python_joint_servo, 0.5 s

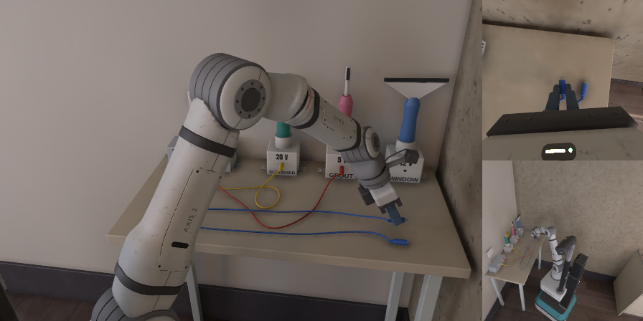R joints 19 27 101 -30 32 58, 620 -257 41, 27 -37 -89, -81 -58 0, 11. Torso joints 332. Base. Camera -194 -415 648, 70 51 -49, 56 -83 -6
arm.servo_j([0.336, 0.476, 1.768, -0.517, 0.559, 1.011])
arm.gripper.move(0.011)
torso.move(0.332)
base.move(0.000, 0.000, 0.000)

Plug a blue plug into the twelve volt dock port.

arm.servo_j([0.365, 0.522, 1.658, -0.198, 0.507, 0.367])
arm.gripper.move(0.000)
